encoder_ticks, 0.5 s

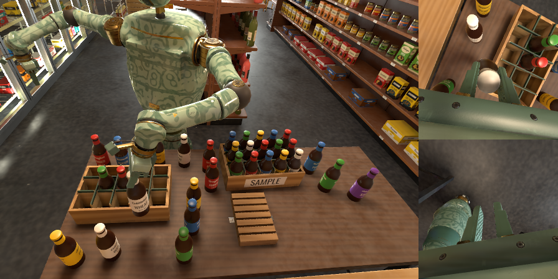R joints 74 101 -88 84 122 -89 29, 265 -665 262, -1 1 -100, -35 -94 0, 20. L joints 91 44 -89 80 116 -78 8, 592 231 329, 27 -30 -92, -75 -67 0, 29. Torso joints 436. Base. Camera 906 602 898, -70 -27 -66, -42 91 6
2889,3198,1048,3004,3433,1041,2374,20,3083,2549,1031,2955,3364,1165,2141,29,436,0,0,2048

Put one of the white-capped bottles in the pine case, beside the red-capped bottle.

2889,3198,1047,3003,3432,1043,2374,20,3128,2592,1035,3211,3410,1124,2166,0,436,0,0,2048
